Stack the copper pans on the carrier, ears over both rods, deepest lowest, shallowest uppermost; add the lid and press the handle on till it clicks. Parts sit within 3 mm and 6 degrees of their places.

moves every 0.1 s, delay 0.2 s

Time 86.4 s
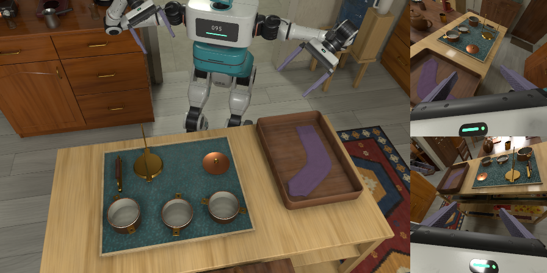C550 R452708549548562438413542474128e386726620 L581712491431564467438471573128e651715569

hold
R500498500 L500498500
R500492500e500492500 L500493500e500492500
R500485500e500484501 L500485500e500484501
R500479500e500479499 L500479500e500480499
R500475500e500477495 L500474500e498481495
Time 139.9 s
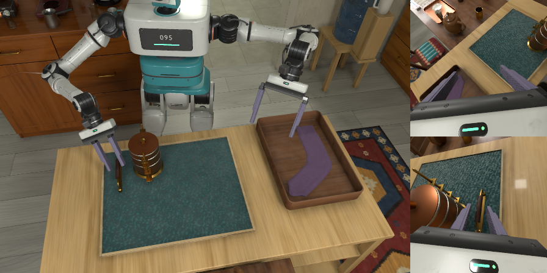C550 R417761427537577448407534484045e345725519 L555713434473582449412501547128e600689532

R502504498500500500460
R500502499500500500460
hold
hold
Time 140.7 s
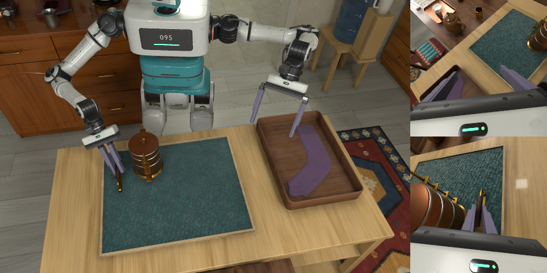C550 R418765425537577448407534484017e347727518 L555713434473582449412501547128e600689532

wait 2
R500490500
R500480500
R500472500
R501468500
R502462501
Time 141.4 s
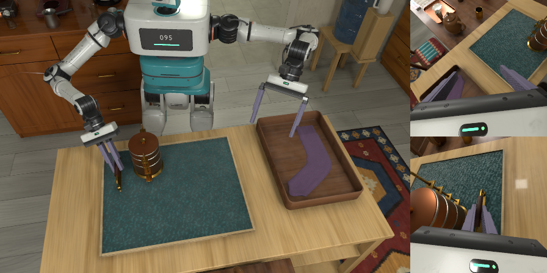C550 R418760425537577448407534484017e346725517 L555713434473582449412501547128e600689532

R504456501
R506452502
R510452504
R517455507
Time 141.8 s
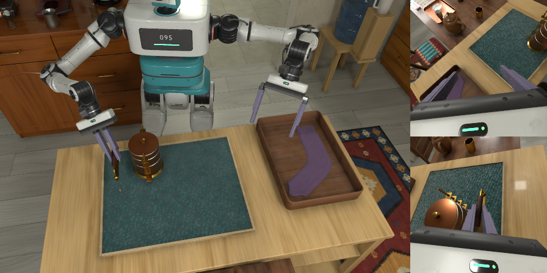C550 R419742425537577448407534484017e346720512 L555713434473582449412501547128e600689532

R525459510
R532465513
R537471515
R538478516
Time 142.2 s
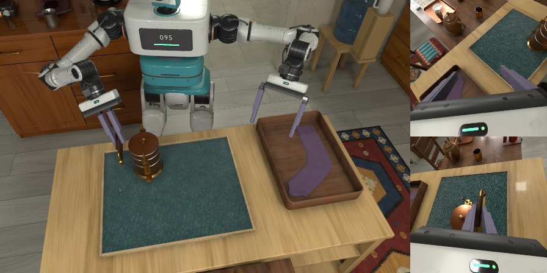C550 R428723429537577448407534484017e351713503 L555713434473582449412501547128e600689532

R534486515
R522498509
R510509504
R503509501
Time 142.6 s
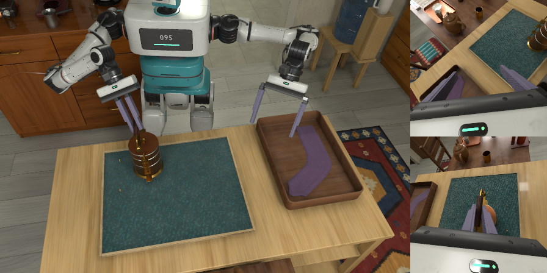C550 R443715435537577448407534484017e361708492 L555713434473582449412501547128e600689532

hold
hold
hold
R500504500
R500508500
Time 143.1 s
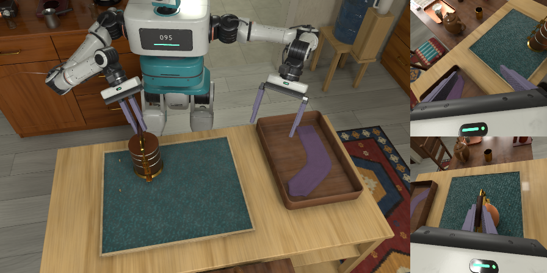C550 R445718436537577448407534484017e362709492 L555713434473582449412501547128e600689532

R500508500
R500505500
R500505500
R500505500
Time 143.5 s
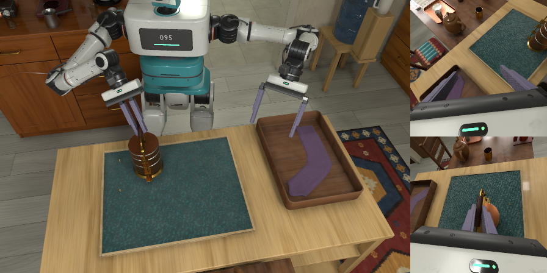C550 R445720436537577448407534484017e361711493 L555713434473582449412501547128e600689532

R500506500
R500507500
hold
hold
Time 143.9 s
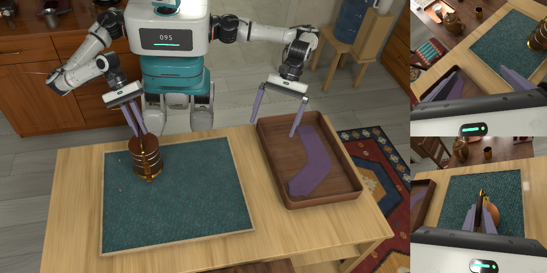C550 R445723436537577448407534484017e361712494 L555713434473582449412501547128e600689532

R500505500
R500509500
R500513500
R500516500
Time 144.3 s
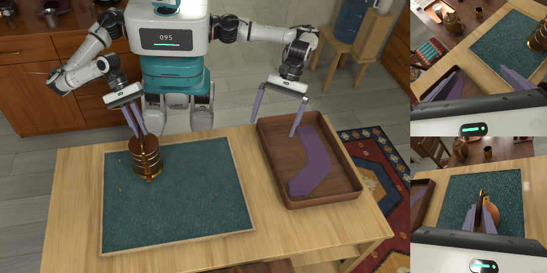C550 R445723436537577448407534484017e361712494 L555713434473582449412501547128e600689532

R500520500
R499523500
hold
R499523500
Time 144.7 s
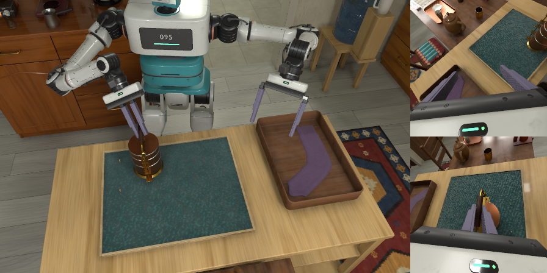C550 R445724436538575446408535484017e360714495 L555713434473582449412501547128e600688532

hold
R499522500
R499521500
R499515500
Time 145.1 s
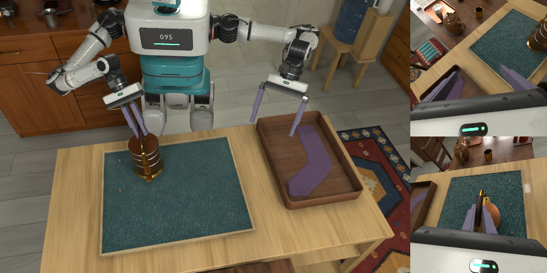C550 R445724436539574445408536484017e359714496 L555713434473582449412501547128e600688532

R499509500
R499503500
R499498500
hold
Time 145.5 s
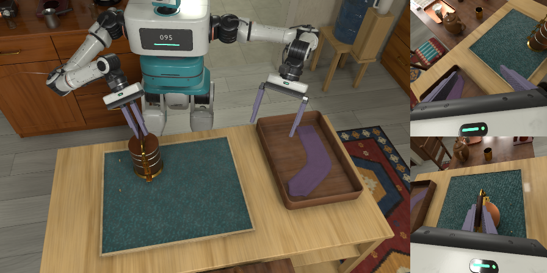C550 R445724436538575446408535484017e360714495 L555713434473582449412501547128e600689532

R499497500
hold
hold
R500500501500500500500
hold
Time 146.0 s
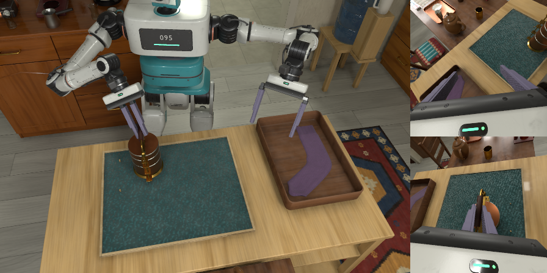C550 R445724436538577448408534484017e360713495 L555713434473582449412501547128e600689532

hold
hold
R500500500500500500500
hold
hold
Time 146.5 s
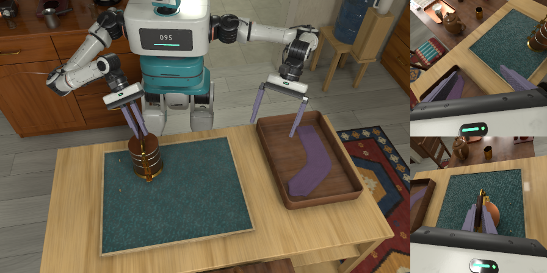C550 R445724436538576447407534483017e360713495 L555713434473582449412501547128e600689532

hold
hold
R500500500500500500515
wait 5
R498494502501500500538
R495483506
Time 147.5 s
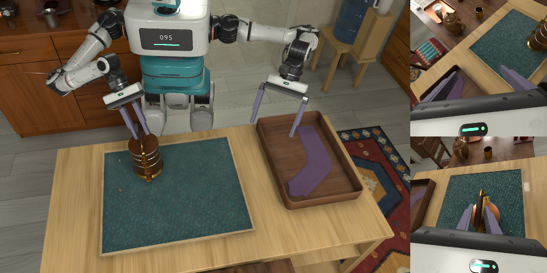C550 R445724436538576447407534484032e360713495 L555713434473582449412501547128e600689532

R492472510501501500500
R490466514
R489463515
R489463515
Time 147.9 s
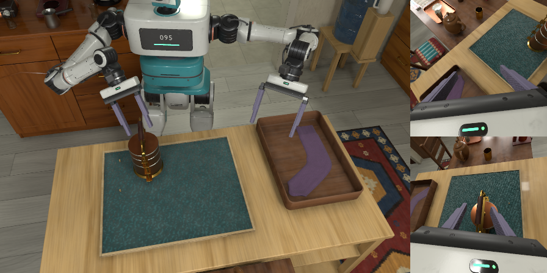C550 R443717439537577448407534484070e360709494 L555713434473582449412501547128e600689532

R491468513e494471499
R494476510e490476502
R496486506e496487501
R498495502e500494500
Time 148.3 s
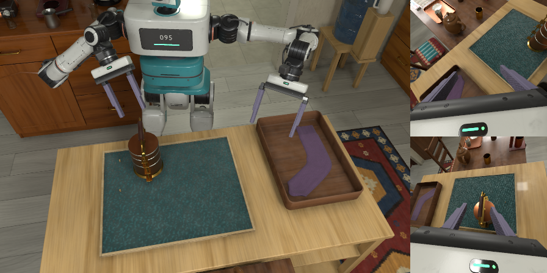C550 R438701445537577448407534485070e358699492 L555713434473582449412501547128e600688532

hold
hold
hold
hold
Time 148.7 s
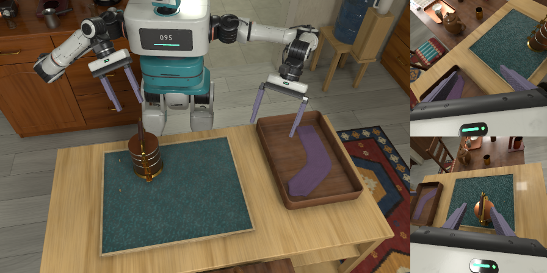C550 R437698447537577448407534485070e356695493 L555713434473582449412501547128e600689532

hold
hold
hold
hold
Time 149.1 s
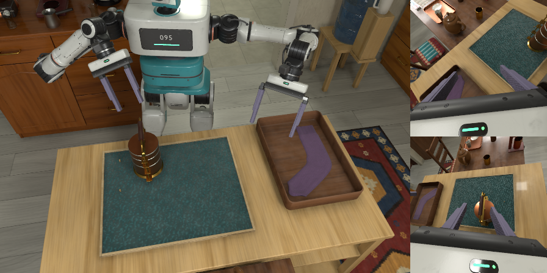C550 R437698446537577448407534485070e356695493 L555713434473582449412501547128e600689532

hold
hold
hold
hold
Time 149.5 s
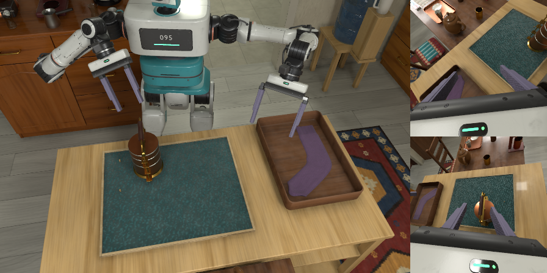C550 R437698446537577448407534485070e356695493 L555713434473582449412501547128e600689532

done
